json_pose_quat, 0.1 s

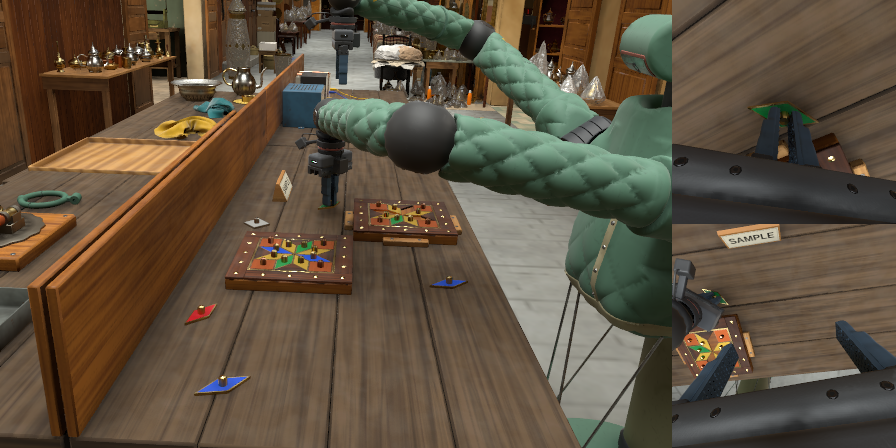R 687 -470 1131, 0 0 -100, 0 -100 0, 110. L 721 -273 854, 0 0 -100, -73 -68 0, 11. Base. Camera 812 1147 1318, -7 -93 -35, -100 7 3
{"right": {"position": [0.687, -0.470, 1.131], "rotation": [0.001, -1.000, 0.000, 0.001], "gripper": 0.110}, "left": {"position": [0.721, -0.273, 0.854], "rotation": [0.001, 0.918, -0.397, -0.002], "gripper": 0.011}, "base": [0.000, 0.000, 0.000]}

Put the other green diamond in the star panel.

{"right": {"position": [0.686, -0.470, 1.131]}, "left": {"position": [0.702, -0.268, 0.887], "rotation": [0.001, 0.927, -0.376, -0.002], "gripper": 0.000}}
